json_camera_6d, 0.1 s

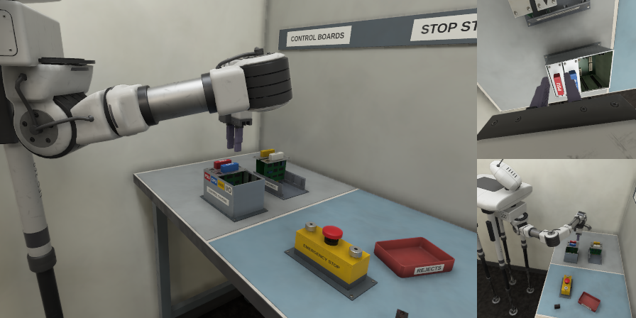R -14 -40 919, -3 95 30, 58 26 -77, 29. Base. Camera 399, 3 -95 -30
{"arm": {"position": [-0.014, -0.040, 0.919], "rotation": [0.814, -0.147, 0.562, 0.580, 0.260, -0.772], "gripper": 0.029}, "base": [0.000, 0.000, 0.000]}

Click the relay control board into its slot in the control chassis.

{"arm": {"position": [0.031, -0.047, 0.946], "rotation": [0.814, -0.148, 0.562, 0.580, 0.259, -0.772], "gripper": 0.029}, "base": [0.000, 0.000, 0.000]}
